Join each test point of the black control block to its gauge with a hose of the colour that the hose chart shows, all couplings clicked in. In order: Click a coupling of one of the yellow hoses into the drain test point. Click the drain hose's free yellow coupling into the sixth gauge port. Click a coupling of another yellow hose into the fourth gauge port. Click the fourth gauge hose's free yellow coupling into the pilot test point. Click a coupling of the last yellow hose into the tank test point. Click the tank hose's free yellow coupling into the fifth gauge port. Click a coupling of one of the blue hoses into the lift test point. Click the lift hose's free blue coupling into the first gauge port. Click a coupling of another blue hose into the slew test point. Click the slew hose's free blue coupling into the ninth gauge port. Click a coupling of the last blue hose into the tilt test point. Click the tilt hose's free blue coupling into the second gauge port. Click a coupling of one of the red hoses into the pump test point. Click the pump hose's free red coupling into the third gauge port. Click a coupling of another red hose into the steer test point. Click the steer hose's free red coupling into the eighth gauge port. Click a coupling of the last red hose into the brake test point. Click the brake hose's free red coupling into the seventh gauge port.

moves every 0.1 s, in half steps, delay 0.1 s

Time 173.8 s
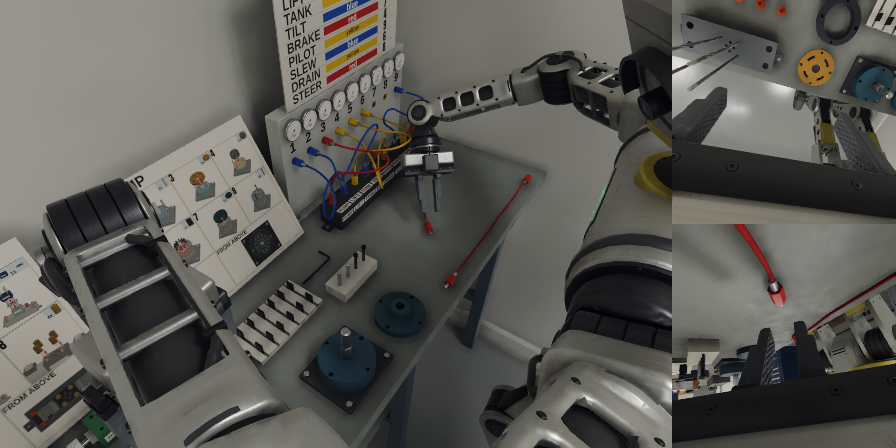C542 R544674445504574433600500506022e604603459 L455611306500600500557500582110e501556251

hold
R500524503503500500500e494500497
R500544503507500501500
R501544501506502500500
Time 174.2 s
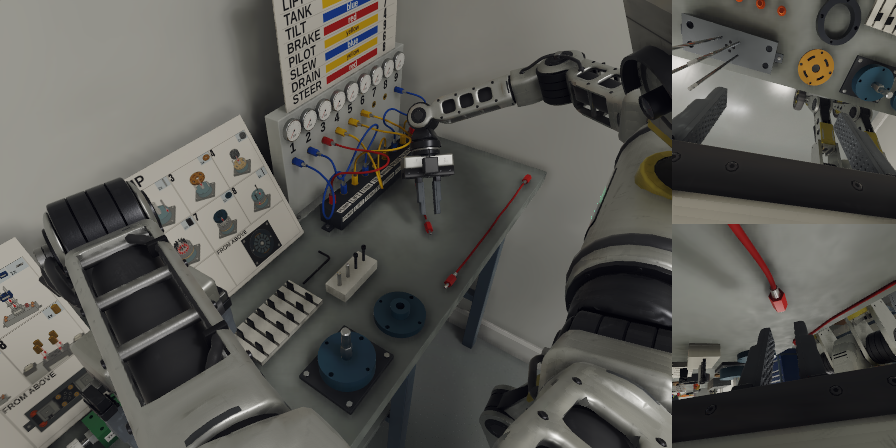C542 R544677446504575435600500506022e603603459 L455610306500600500557500582110e501556251

R500534500
R500526500
R500522500
hold
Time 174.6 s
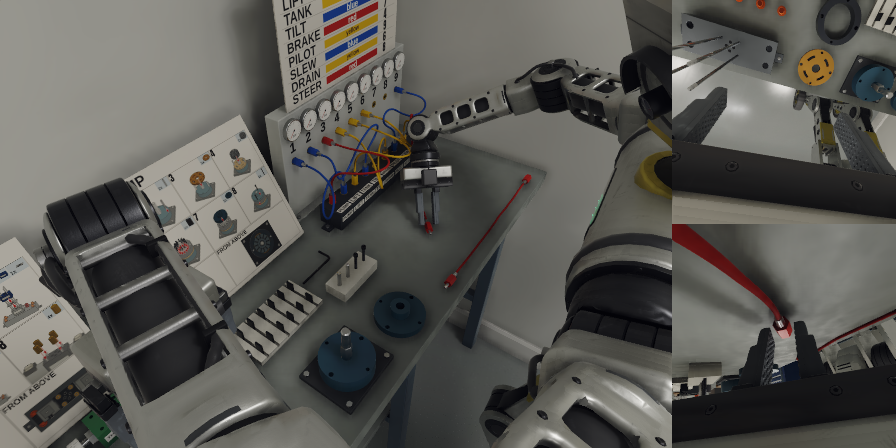C542 R544684446504576436600500505022e601606458 L455611306500600500557500582110e501556251

R500504500
hold
hold
hold
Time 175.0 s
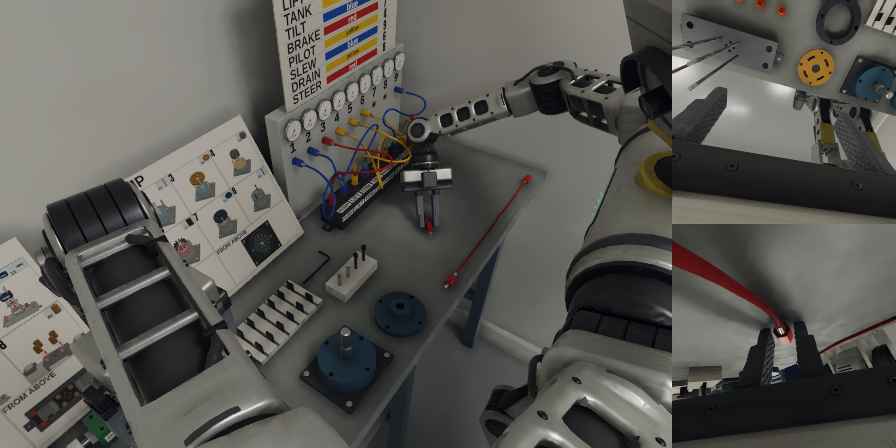C542 R544685446503577436600500505022e601607458 L455611306500600500557500582110e501556251

hold
R500500500500500500478
hold
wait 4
R510476501
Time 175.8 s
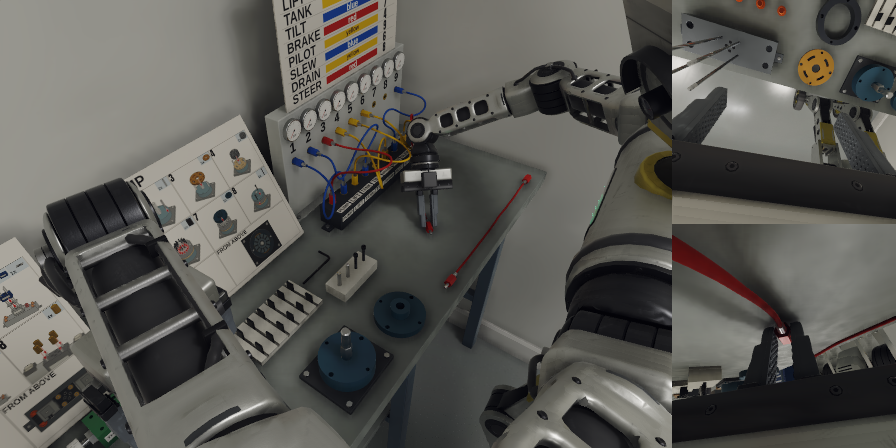C542 R544685446503577436600500505015e601607458 L455611306500600500557500582110e501556251

R527452504
R561448512
R591456517501500499500e588460511
R592446526507508496500
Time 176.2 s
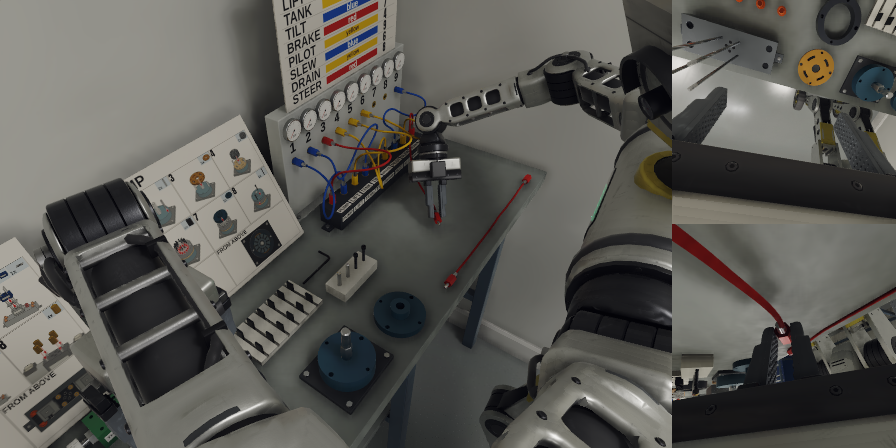C542 R551678447503577436600500505015e610603460 L455611306500600500557500582110e501556251

R574430534514516491500
R536414541523526486500
R499402547531536483500
R480398551534540483500
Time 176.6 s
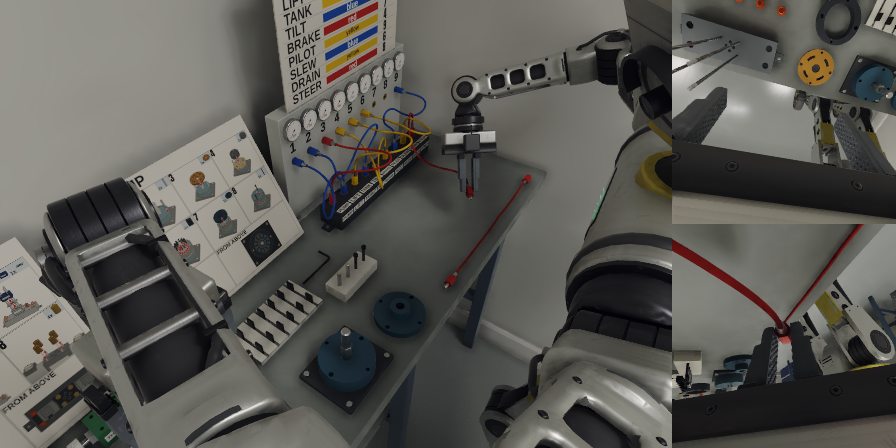C542 R566663454501583445600494493015e629593460 L455611306500600500557500582110e501556251

R478402551532542487500
R480408551531546489500
R486414551530548490500e503470497
R493424555527548493500e503472497
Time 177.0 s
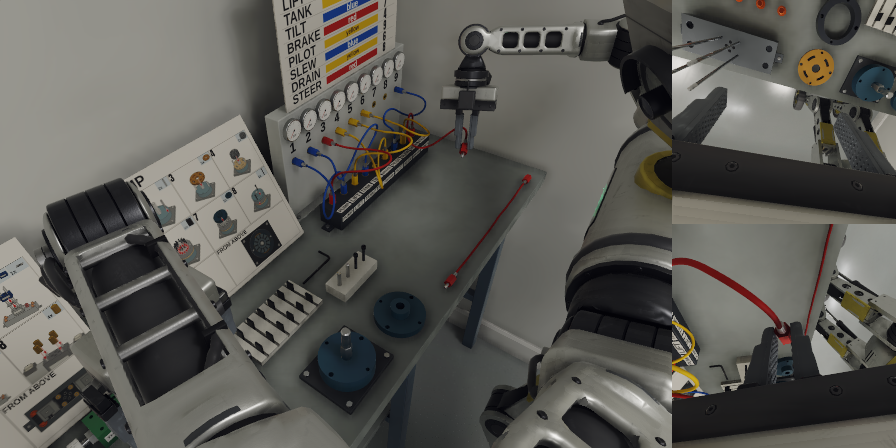C542 R562641465496594468591490460015e632587459 L455611306500600500557500582110e501556251

R499438558524550496500
R507462561518552499500
R512482565514554500500
R505492566511554503500
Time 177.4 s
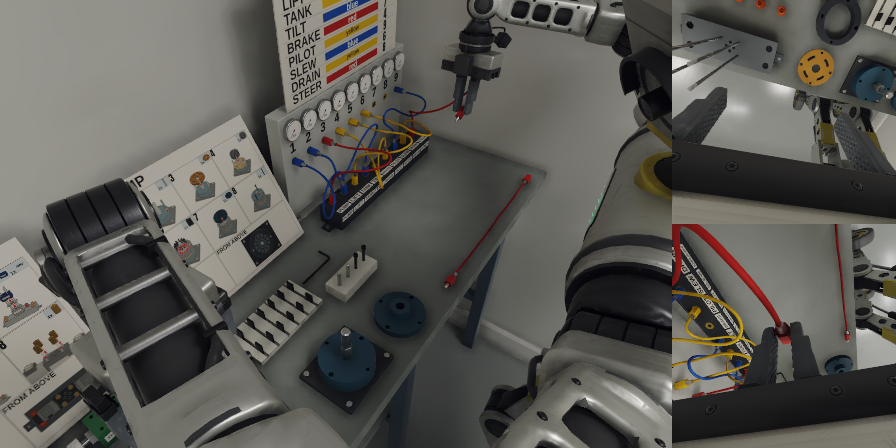C542 R562628477491599487569497428015e634583458 L455611306500600500557500582110e501556251

R493496564510554507500
R486498562509554511500
R480498562509552514500
R475498562509552517500
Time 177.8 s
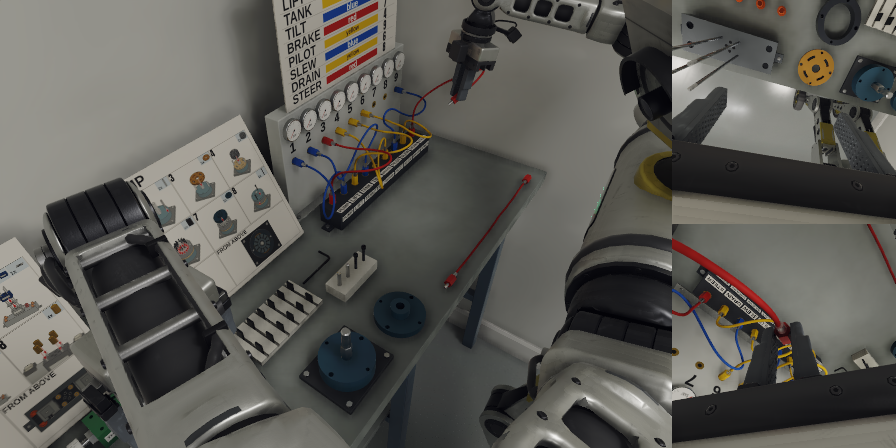C542 R561627492484599500534505406015e633583458 L455611306500600500557500582110e501556251

R472498562506552520500e490494501
R469498562504552521500
R466500562504550524500
R463510562503548525500
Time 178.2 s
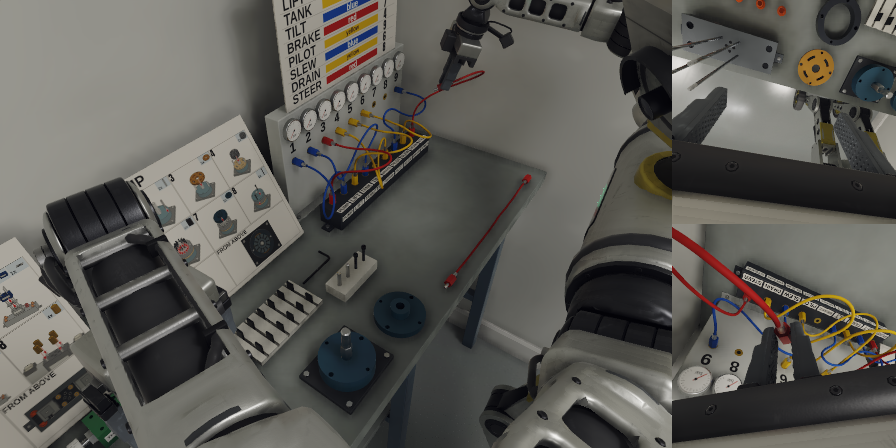C542 R556626505472595513493511401015e630582459 L455610306500600500557500582110e501556251

R459520561503546528500
R452540562504544533500
R447558560506542534500
R444572554507534532500
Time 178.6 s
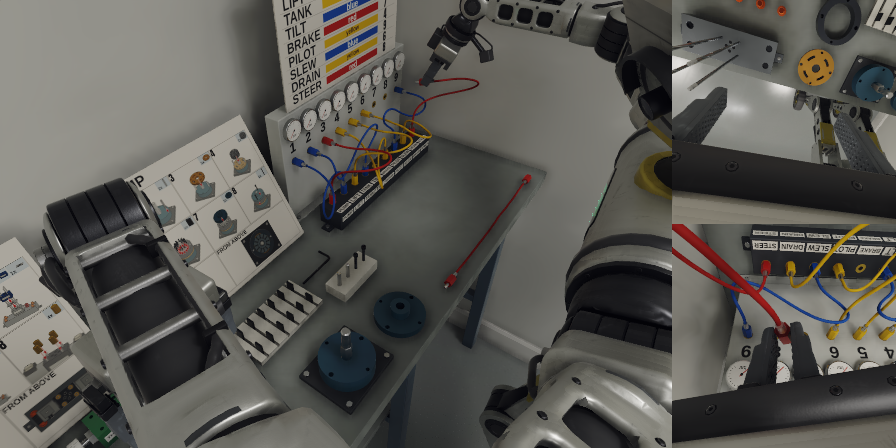C542 R547631519460588527457508410015e625585460 L455611306500600500557500582110e501556251

R445574544507524530500
R455558534506514520500e456524504
R465538524503506508500
R480518514
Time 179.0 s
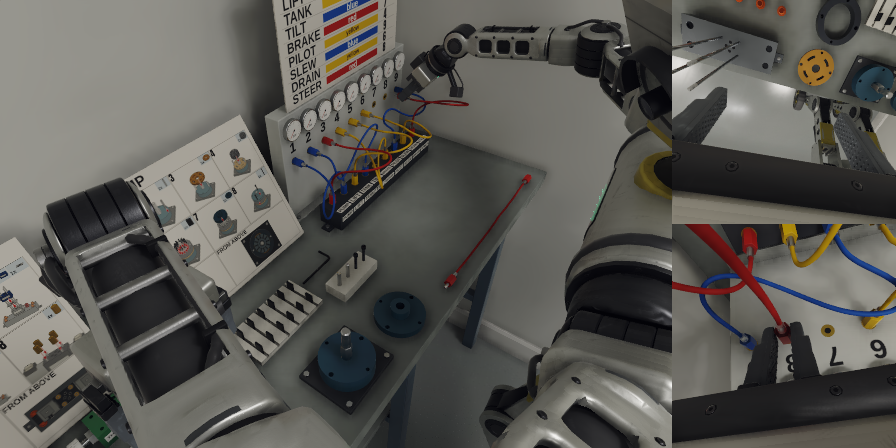C542 R535646529449577539440501420015e617591461 L455611306500600500557500582110e501556251

hold
hold
hold
hold
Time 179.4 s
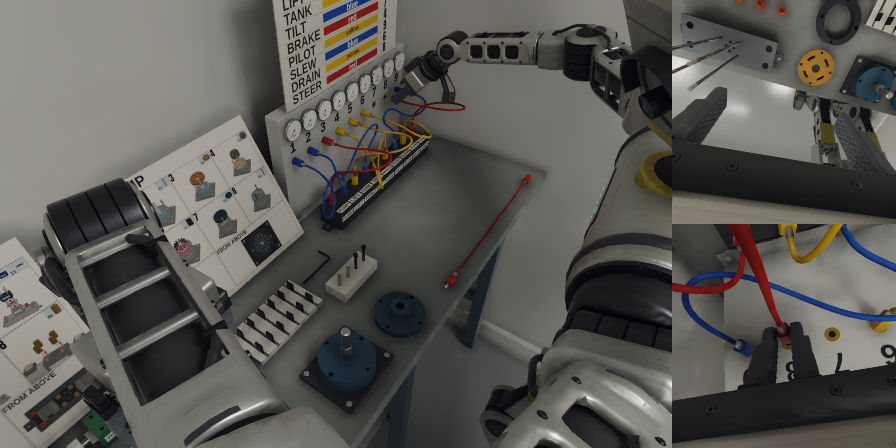C542 R533648531449576540439500421015e613592461 L455611306500600500557500582110e501556251

hold
R496500504500502500500
R489502509
R484502510
R486500511
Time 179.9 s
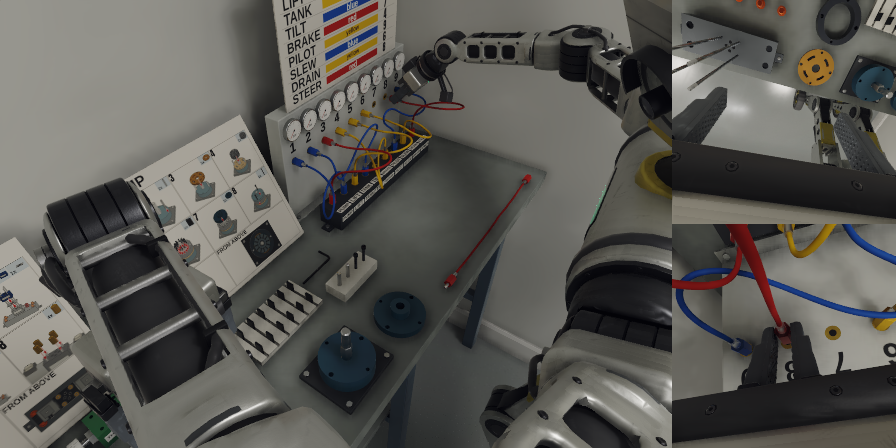C542 R531648532449576540438500421015e611593461 L455611306500600500557500582110e501556251

R486498509
R483496509501500504500
R477494509
R472492511503498506500
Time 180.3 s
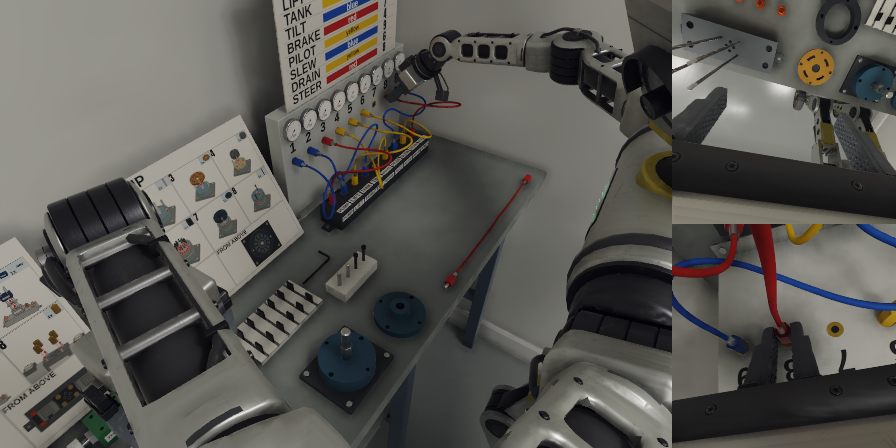C542 R529648534449576540438500421015e606594461 L455610306500600500557500582110e501556251

R468490513504498507500
R463490514
R463490514507500510500
R470490510
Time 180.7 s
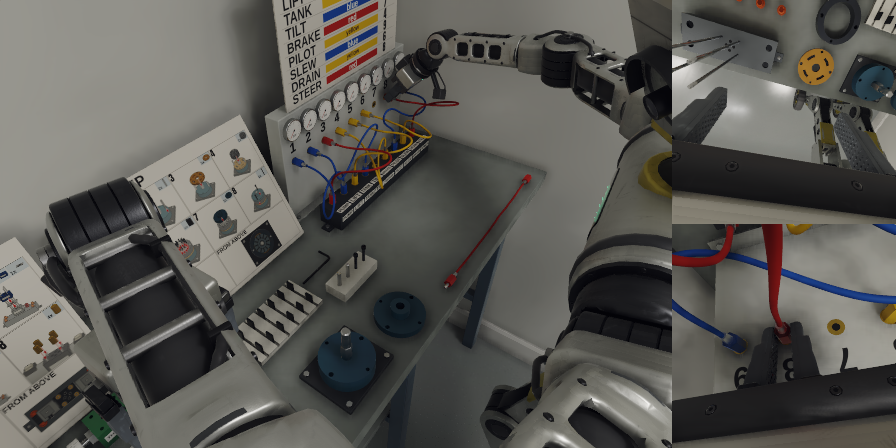C542 R528648535450577539438500421015e602595460 L456610306500600500557500582110e501556251

R482492507506500506500
R492496503503500503500
R499498499501500501500
R503500497
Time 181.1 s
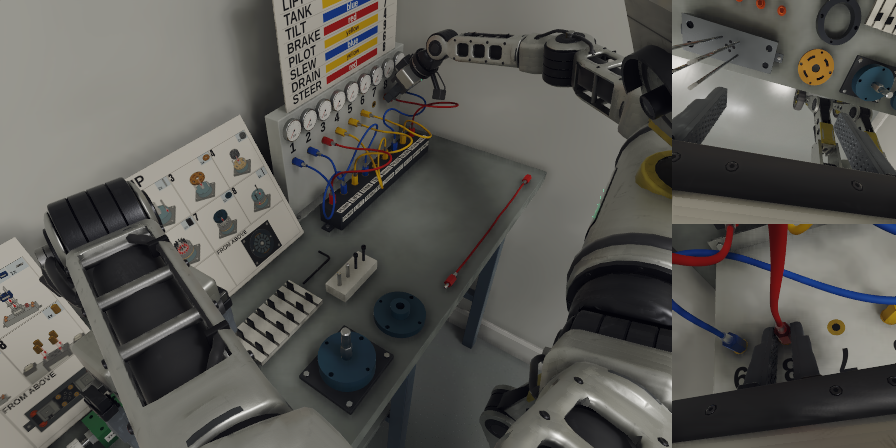C542 R528648535450577540438501421015e603595460 L455610306500600500557500582110e501556251

R503502497500500500500
R506502497 L500500500
hold
hold
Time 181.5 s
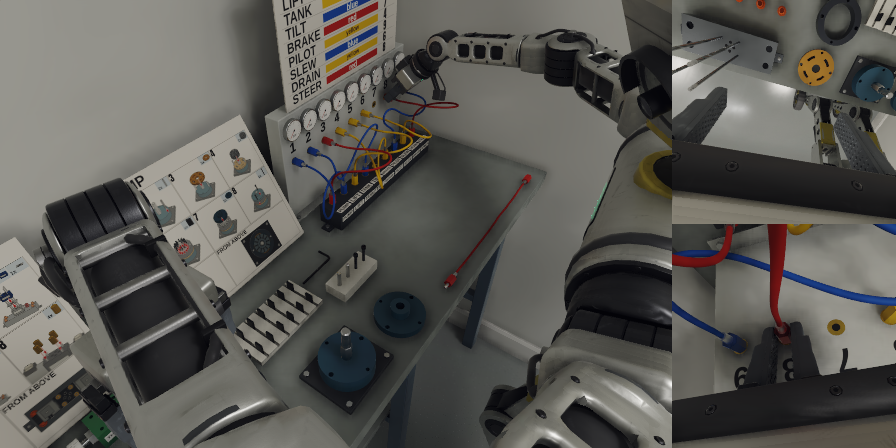C542 R528648535450576540438501422015e604594460 L455611306500600500557500582110e501556251

R504496496500500500510
R506490494500500500507
R517470486
R527454476499496496500
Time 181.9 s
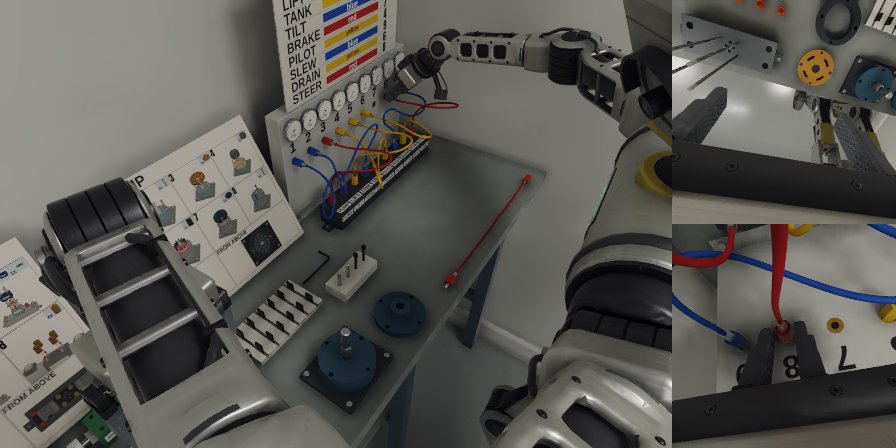C542 R529646534450576541438501422022e606594461 L455611306500600500557500582110e501556251

R542436463494484486500e552458501 Le501500499
R551424449490472476500e547456498
R548430423489466472500e545464497
R536446404487462473500e542470494
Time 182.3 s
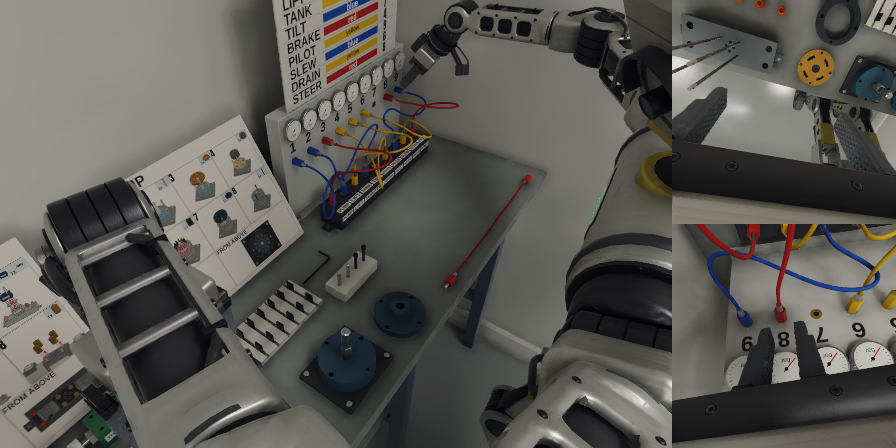C542 R539632524454584530450504414022e617586461 L455611306500600500557500582110e501556251

R522470390490464479500
R509490380493468484500
R502500376494468489500
R499504376494466492500
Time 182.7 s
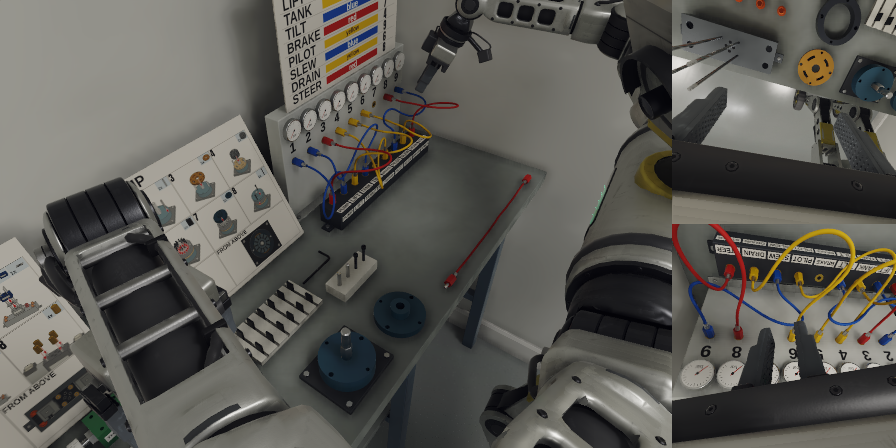C542 R543626500461591515474504404022e627582460 L455611306500600500557500582110e501556251

R498504374496460493500
R498504374494454494500
R499506376493448496500
R499510378493446499500e508496497
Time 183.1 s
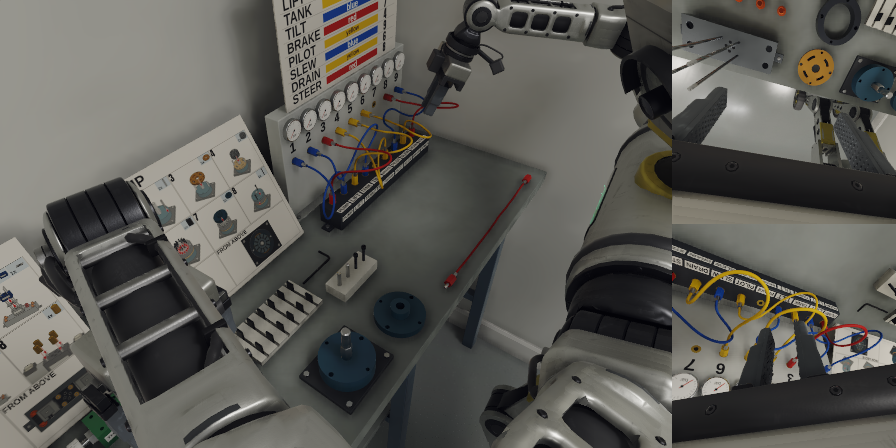C542 R542627473463593500504502400022e633583459 L455611306500600500557500582110e501556251

R502524378492446503500
R504534380490450504500
R508550387490454507500
R509560394489458511500
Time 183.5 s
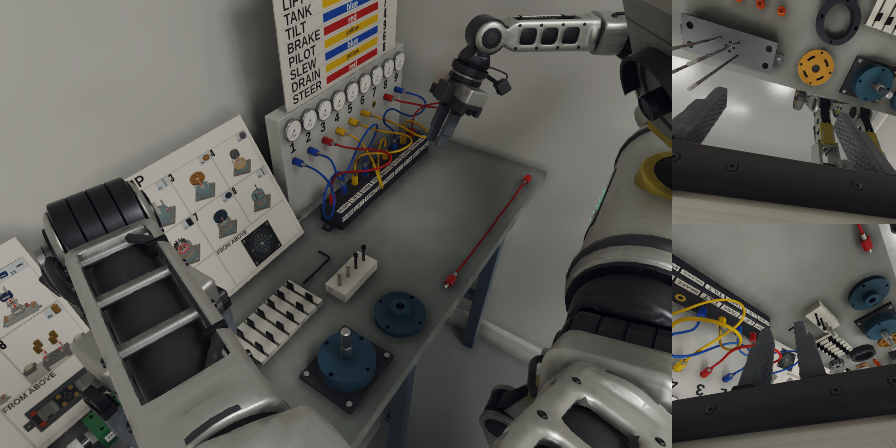C542 R543633447465592482542498409022e634584458 L455611306500600500557500582110e501556251

R512570400487464513500
R514576404489470514500
R515580408489472514500
R517580409489472514500
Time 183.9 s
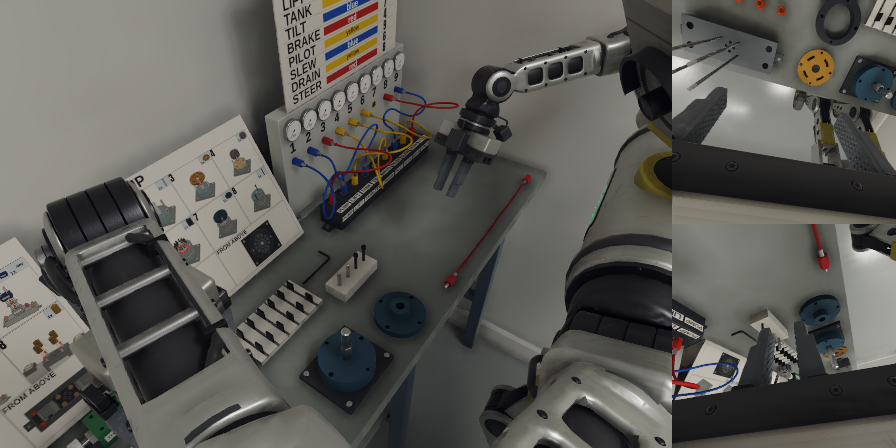C542 R546649426463586465564496423022e636589458 L455611306500600500557500582110e501556251

R515580411490474516500
R512580417492478517500e475524506
R511578441493484513500
R507568467496490507500
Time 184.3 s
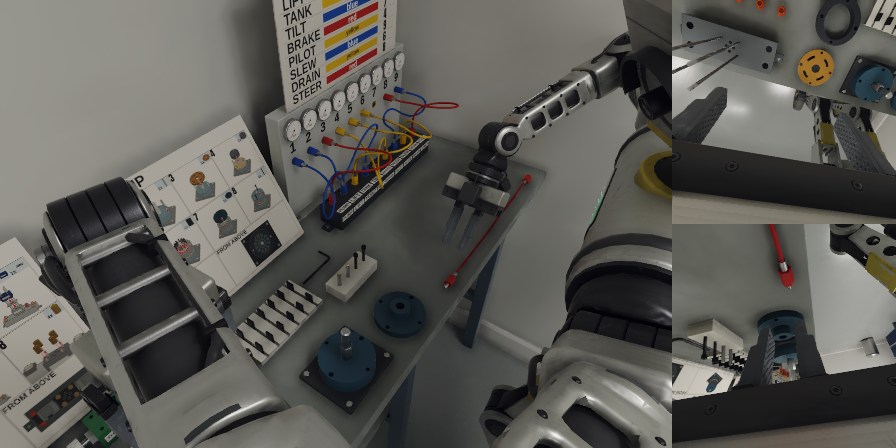C542 R549666407461579452577500437022e633595459 L455610306500600500557500582110e501556251

R503542486
hold
hold
hold
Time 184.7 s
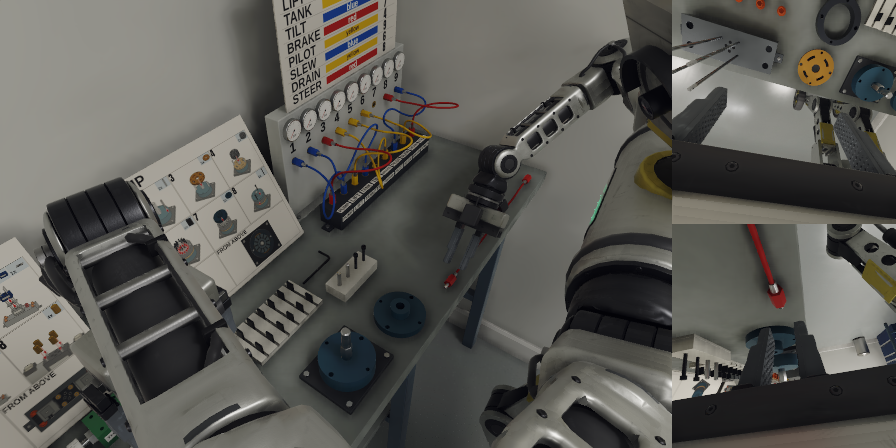C542 R549674404461577450579500439022e629599459 L455611306500600500557500582110e501556251

hold
R500522503497500503500
R499544504494500503500
R500544503496500501500 L500500500
R500532500
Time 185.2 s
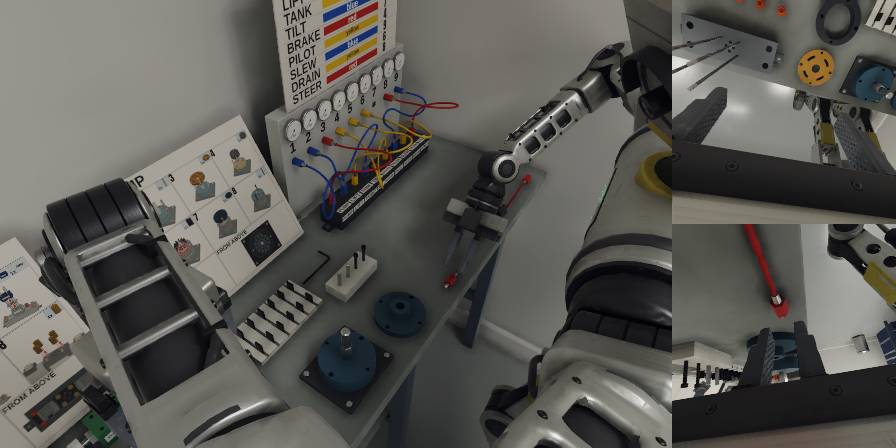C542 R549678405460576448579500439022e628601459 L455611306500600500557500582110e501556251

R500526500499500501500
R500522500
hold
hold
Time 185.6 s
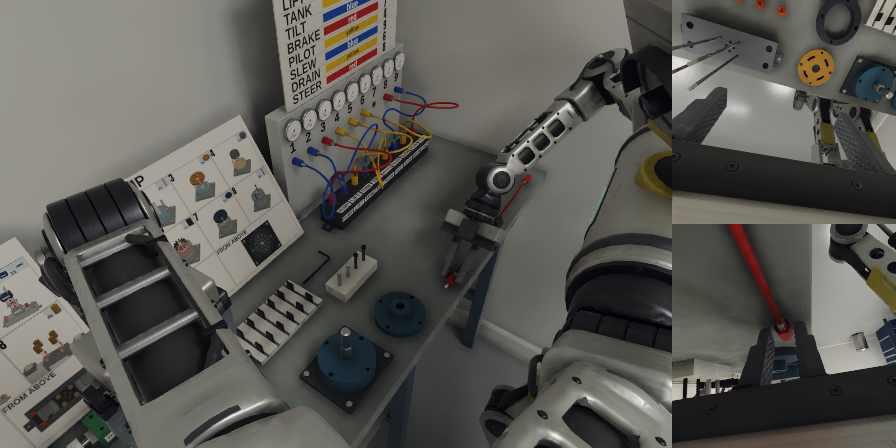C542 R549685405460575447579500439022e626604459 L455611306500600500557500582110e501556251

R501500501
hold
hold
R500500500500500500478
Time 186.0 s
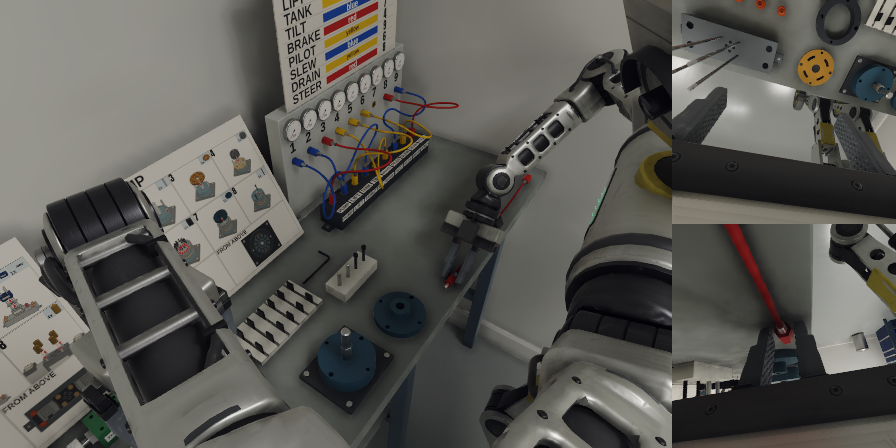C542 R549685405460575447579500439022e626604459 L455611306500600500557500582110e501556251

hold
hold
hold
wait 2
R500468500503498500500
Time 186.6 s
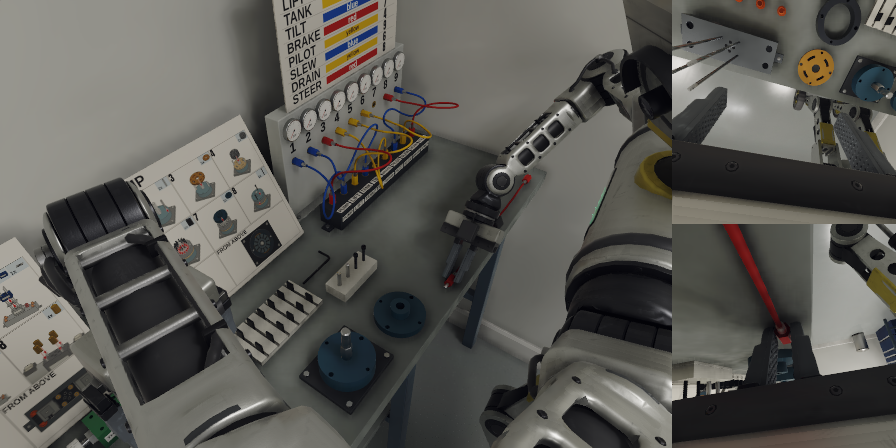C542 R549685405460575447579500439015e626604459 L455611306500600500557500582110e501556251

R499436504508496503500
R496422533525488506500e527454501
R495424565540478508500
R495448596548472505500
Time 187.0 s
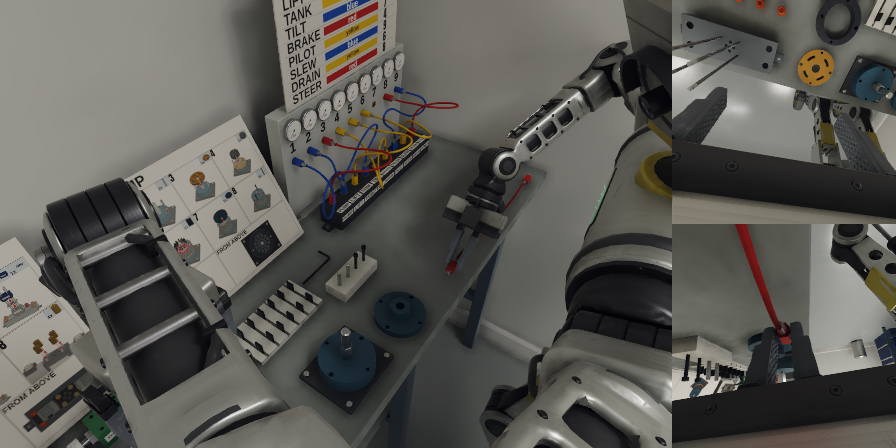C542 R549674408460579453582507443015e630598459 L455610306500600500557500582110e501556251

R493478615550470501500
R492492624549470498500
R491492626548468497500
R491492623548466494500
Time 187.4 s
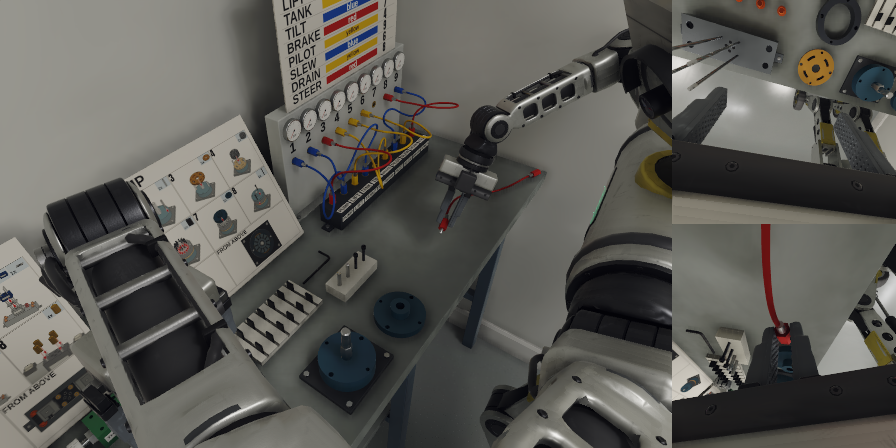C542 R548667431466591476591526468014e633593459 L455611306500600500557500582110e501556251

R488494620549466493500e475486509
R479496609551464494500e468484507
R469494593551462497500
R459496575549460498500
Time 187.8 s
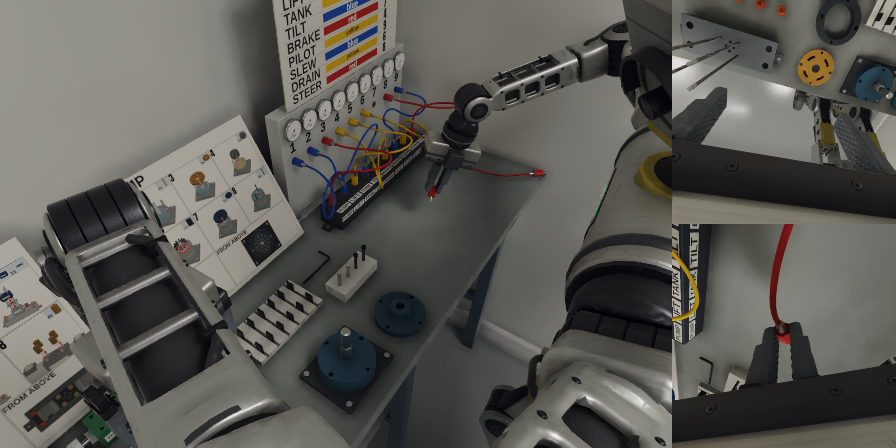C542 R545665457473596503596527504013e628590460 L455611306500600500557500582110e501556251

R452498562551460500500
R448498555551460500500
R446498551551462500500
R444500554550468501500
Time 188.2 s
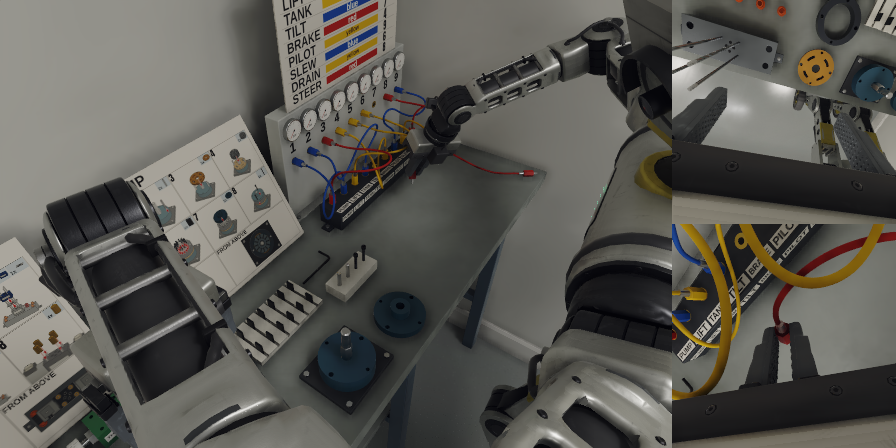C542 R535664472470590530590517541013e619589461 L455611306500600500557500582110e501556251

R442500558545476503500e452504500
R447502557537486506500
R452500554528492511500
R462502550521496513500
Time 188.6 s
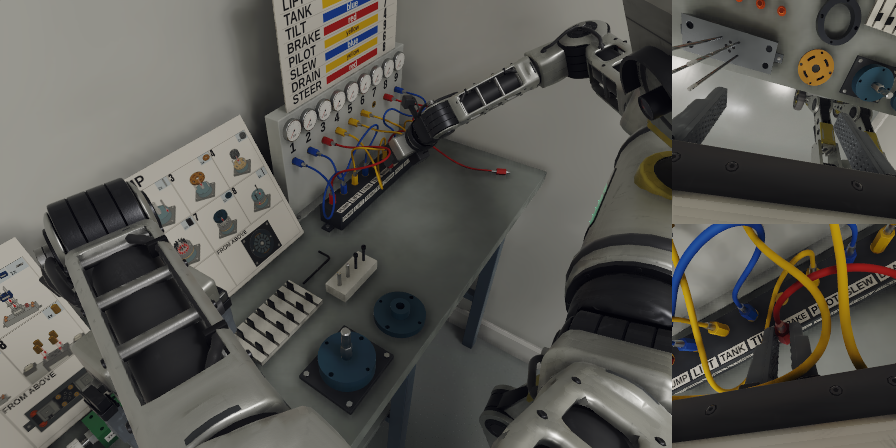C542 R523664484461576552580501560013e609591461 L455611306500600500557500582110e501556251

R468502544517500511500
R479502527510500507500
hold
hold
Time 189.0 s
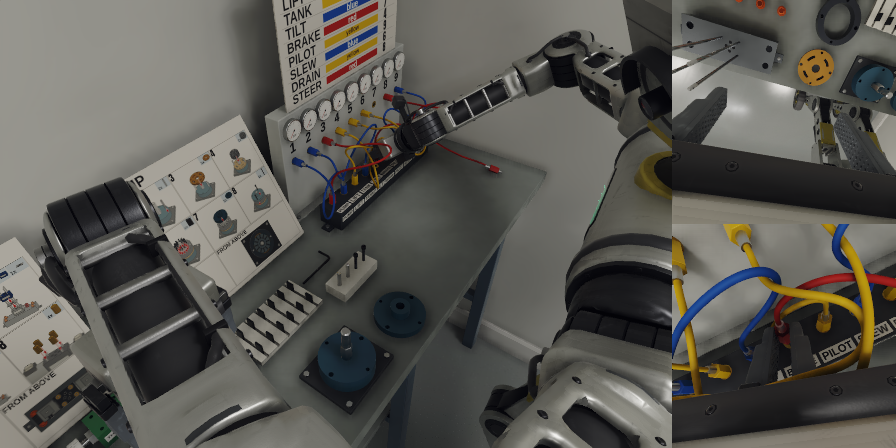C542 R516665493454566560579499561013e605595460 L455611306500600500557500582110e501556251

hold
hold
hold
hold
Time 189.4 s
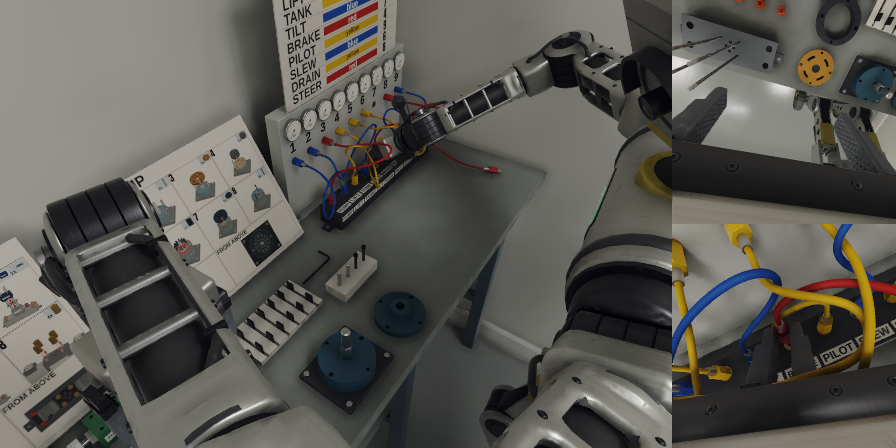C542 R516665493454566560579499561013e605595460 L455611306500600500557500582110e501556251

hold
R500508503503502503500
R501516504506500506500
R503522503504500504500
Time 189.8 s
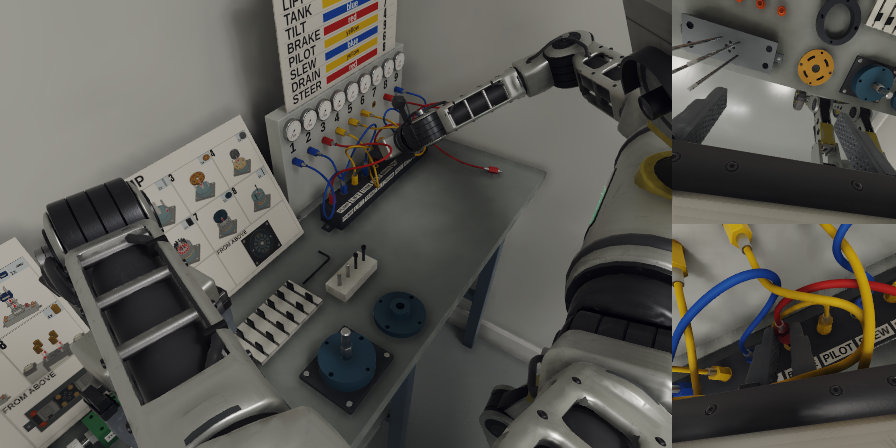C542 R516665493454565561580500561013e605595460 L455611306500600500557500582110e501556251

R503520500
R503522497499500499500
R504526499497500497500
R507534499496500496500
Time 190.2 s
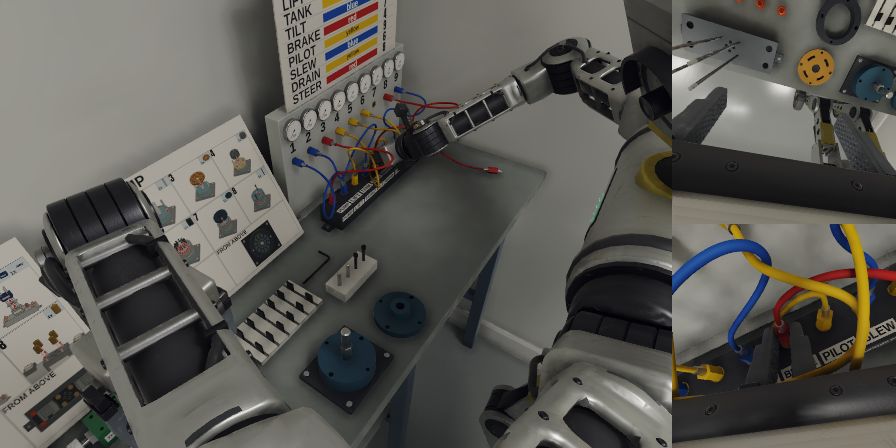C542 R516669493452562562579500561013e605598460 L455611306500600500557500582110e501556251

R508542497493500493500
R510552496491500492500
R513558496
R513552496
